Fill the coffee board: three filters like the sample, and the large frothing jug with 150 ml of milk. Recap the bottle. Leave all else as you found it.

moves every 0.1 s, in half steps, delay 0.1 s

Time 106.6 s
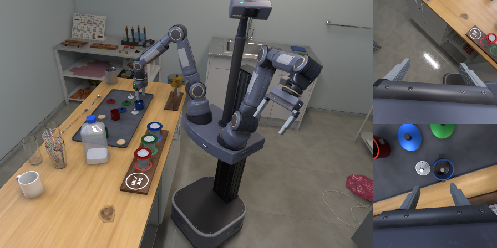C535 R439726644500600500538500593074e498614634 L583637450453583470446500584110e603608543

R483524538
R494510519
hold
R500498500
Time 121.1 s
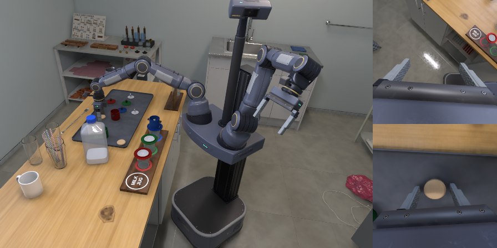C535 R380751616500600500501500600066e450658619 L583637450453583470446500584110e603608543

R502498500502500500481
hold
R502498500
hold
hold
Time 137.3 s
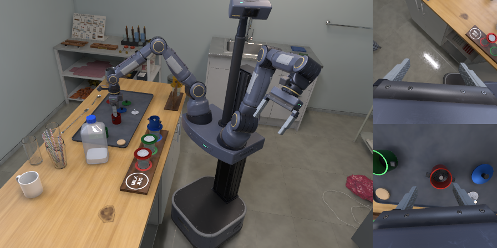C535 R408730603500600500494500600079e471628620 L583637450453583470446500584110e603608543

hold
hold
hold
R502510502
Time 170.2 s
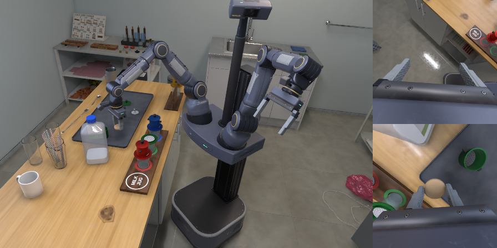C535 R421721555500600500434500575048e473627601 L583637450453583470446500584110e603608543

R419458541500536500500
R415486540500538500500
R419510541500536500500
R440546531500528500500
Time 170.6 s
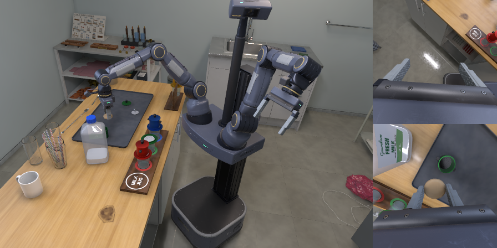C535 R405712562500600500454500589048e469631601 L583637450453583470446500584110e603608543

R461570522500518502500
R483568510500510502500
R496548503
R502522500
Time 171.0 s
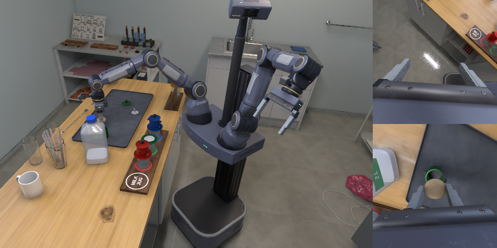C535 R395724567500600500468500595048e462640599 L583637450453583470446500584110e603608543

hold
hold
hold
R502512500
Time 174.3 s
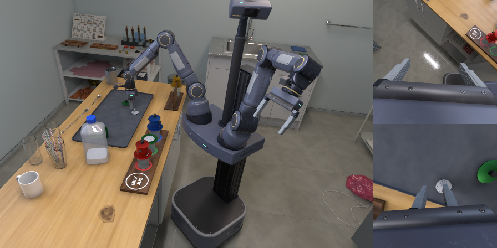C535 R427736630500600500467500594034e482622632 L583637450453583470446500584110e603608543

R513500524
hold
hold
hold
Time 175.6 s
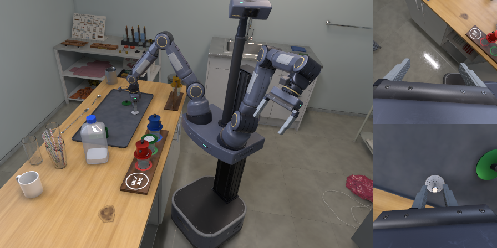C535 R431745636500600500466500594034e478625634 L583637450453583470446500584110e603608543

hold
R502500500500500500476
hold
hold
hold
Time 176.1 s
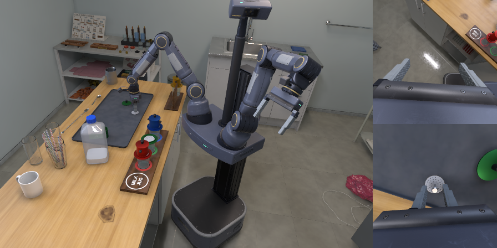C535 R431746636500600500466500594030e478625634 L583637450453583470446500584110e603608543

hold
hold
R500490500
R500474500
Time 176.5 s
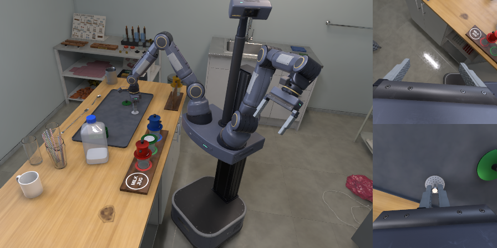C535 R431746636500600500466500594013e478625634 L583637450453583470446500584110e603608543

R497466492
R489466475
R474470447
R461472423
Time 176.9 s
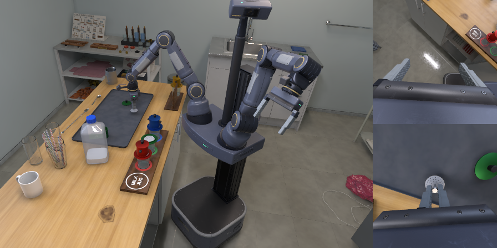C535 R429740633500600500466500594013e481623633 L583637450453583470446501584110e603608543

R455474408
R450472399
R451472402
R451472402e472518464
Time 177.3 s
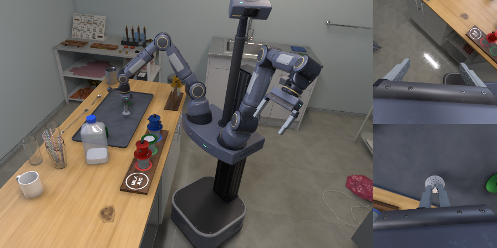C535 R420735616500600500466500594014e477624626 L583637450453583470446501584110e603608543

R451474402500500500506
R450472399
R451472402
R450472399
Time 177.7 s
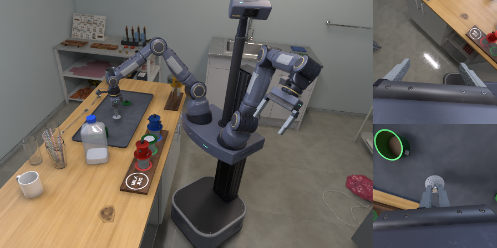C535 R408729593501600501467500594013e471628617 L583637450453583470446500584110e603608543

R451472402
R453474406
R461478423
R472484444
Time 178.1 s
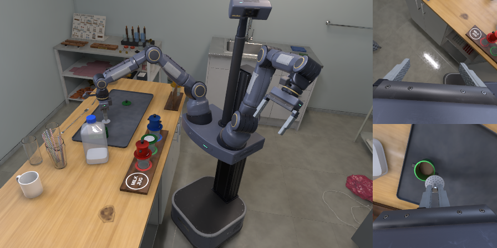C535 R398724573501600501466500594013e465635605 L583637450453583470446500584110e603608543

R484488468
R495494487
hold
hold
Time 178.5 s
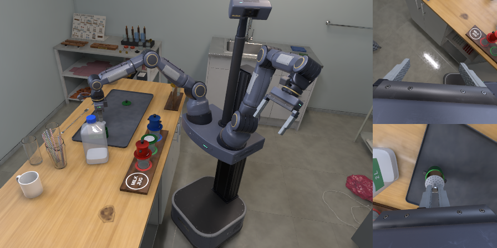C535 R395722567500600500466500594013e462640600 L583637450453583470446500584110e603608543

hold
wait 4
R502514502
R502532502
R502546502
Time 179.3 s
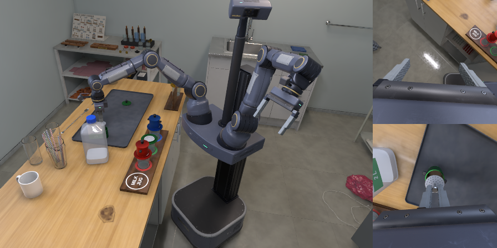C535 R395724567500600500466500594013e462640600 L583637450453583470446500584110e603608543

R502546500
R502540500
R502534502
R502534502
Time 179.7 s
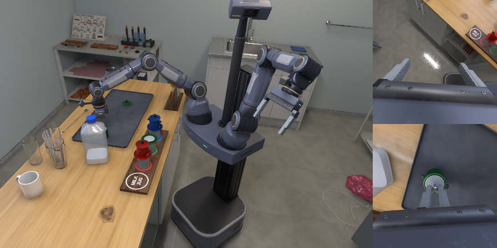C535 R395733567500600500466500594013e460643599 L583637450453583470446500584110e603608543

R502536502
R502536500
R502530500500500502510
R502518500500500502506
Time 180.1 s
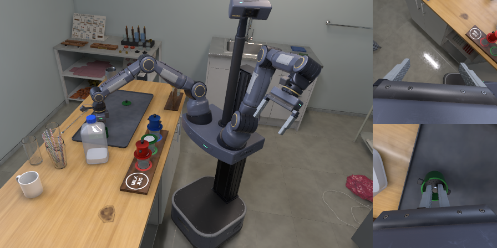C535 R395741567500600500466500594013e458646598 L583637450453583470446500584110e603608543

hold
hold
R500496502
R500486502
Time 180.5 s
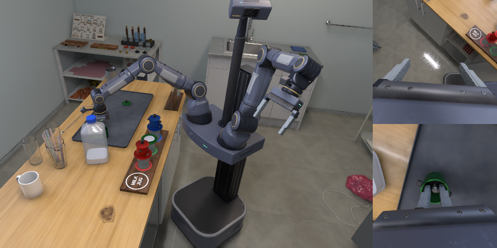C535 R395742567500600500466500594019e457647598 L583637450453583470446500584110e603608543

R502474500
R502458500
R502450500500500500540
R500454502498500500540
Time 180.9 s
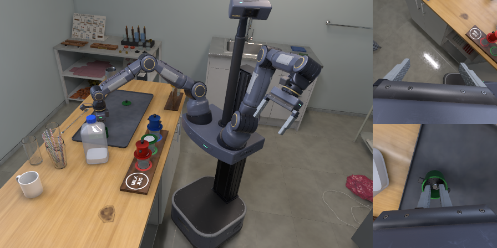C535 R395736567499600500466500594019e459645599 L583637450453583470446500584110e603608543

R502468502500500500540
R502482502500500500540
R502492500500500500540
R502498500500500500535
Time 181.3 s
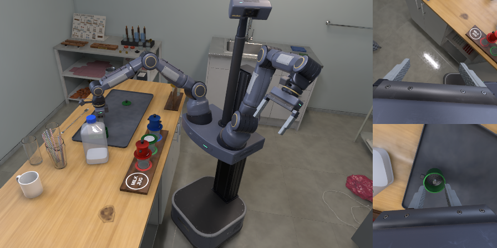C535 R395731567500600500466500594050e460642599 L583637450453583470446500584110e603608543

hold
hold
hold
hold
hold
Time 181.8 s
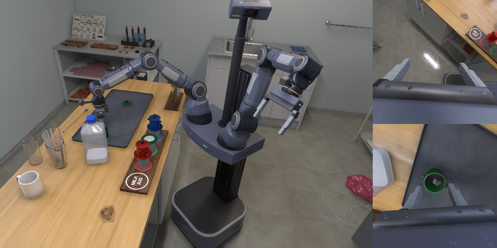C535 R395731567500600500466500594059e460642599 L583637450453583470446500584110e603608543

hold
hold
R500510500
R500522500
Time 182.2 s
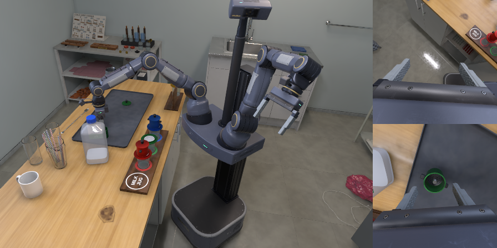C535 R395731567500600500466500594078e460642599 L583637450453583470446500584110e603608543

R502534502
R502540502
R502534502
R502524502
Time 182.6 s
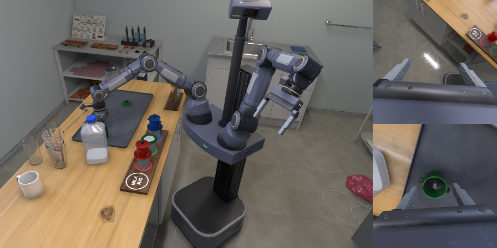C535 R395738567500600500466500594078e459645599 L583637450453583470446500584110e603608543

R502510502
hold
R502498500
R502498500500500500475
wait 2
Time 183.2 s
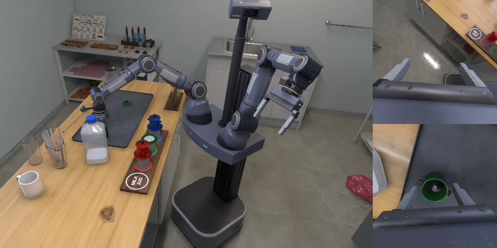C535 R395740567500600500466500594078e458646598 L583637450453583470446500584110e603608543

hold
hold
hold
R502496500
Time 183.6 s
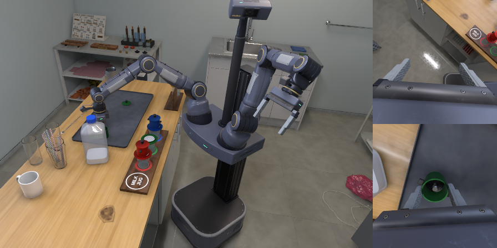C535 R395740567500600500466500594057e458646598 L583637450453583470446500584110e603608543

R502482500
R502462502500500500496
R500432502
R504408500
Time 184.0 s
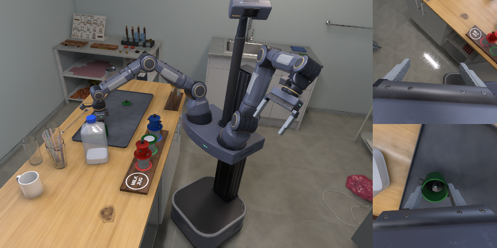C535 R395736567500600500466500594056e459645599 L583637450453583470446500584110e603608543

R515392494
R534398486
R563426475500498500500
R587454466500494500500
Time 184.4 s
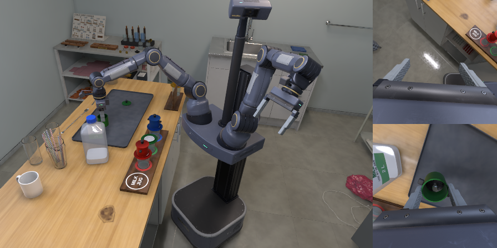C535 R399715565499600500466500594056e465636600 L583637450453583470446500584110e603608543

R603474460500494498500
R604484458500494498500
R606490456
R606490458498494500500
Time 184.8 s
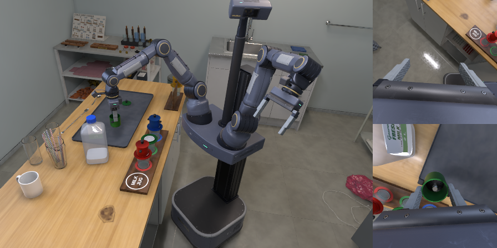C535 R420711557500600500462500593056e476625602 L583637450453583470446500584110e603608543

R608490456498494500500
R604488458500494500500
R604488458500496498500
R606490456500494498500
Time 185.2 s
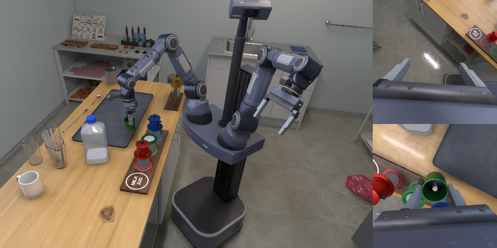C535 R441709547499600500459500591056e485618603 L583637450453583470446500584110e603608543

R604490458
R595490463500494500500
R576490471
R549494482
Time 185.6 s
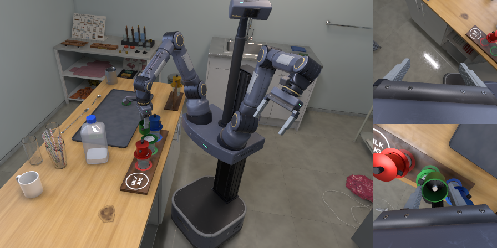C535 R462707539500600500455500589056e492615603 L583638450453583470446500584110e603608543

R523496493
hold
hold
hold
R502514502
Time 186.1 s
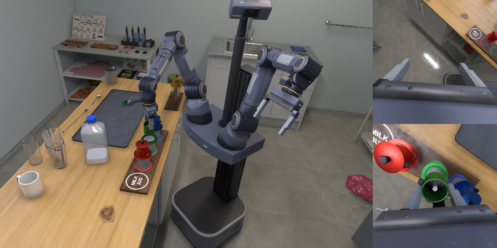C535 R466707537500600500455500589056e494614602 L583637450453583470446500584110e603608543

R502530502
R500540502
R500538502
R502530502
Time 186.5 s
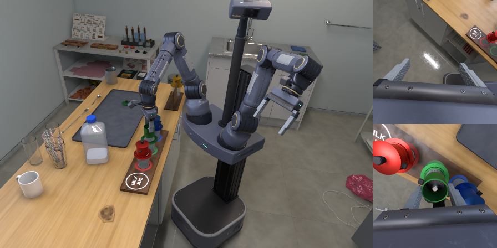C535 R466712537500600500455500589056e493615600 L583637450453583470446500584110e603608543

R502520502500500500514
R500510502
hold
hold
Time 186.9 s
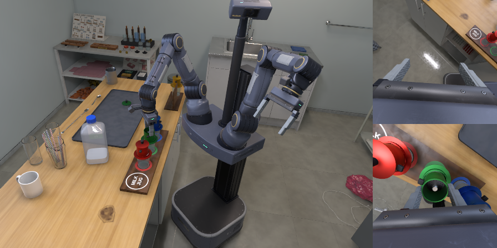C535 R466717537500600500455500589056e492616598 L583637450453583470446500584110e603608543

hold
hold
R502496502
R502484502
R502468502
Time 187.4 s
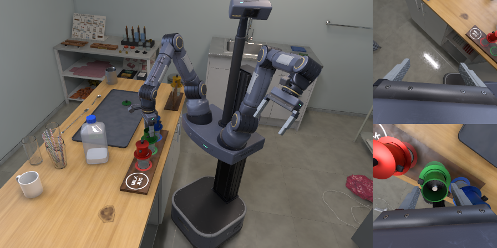C535 R466716537500600500455500589070e492616598 L583638450453583470446500584110e603608543

R499454508
R494450519500498500466
R483470544
R472498569500500500500
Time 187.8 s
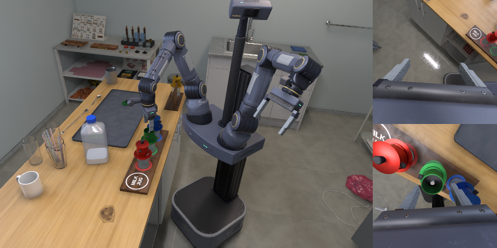C535 R465708539500600500455500589070e494614602 L583638450453583470446500584110e603608543

R463518590
R460522598
R458522602
R458522602500502500500
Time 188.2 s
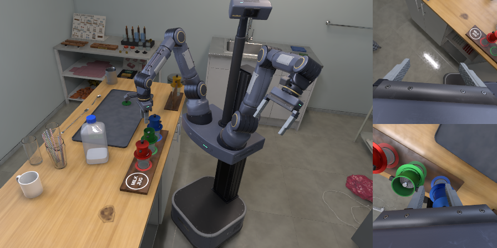C535 R457711557500600500455500589039e494613613 L583637450453583470446500584110e603608543

R457524604
R457524604
R458524602
R458522600
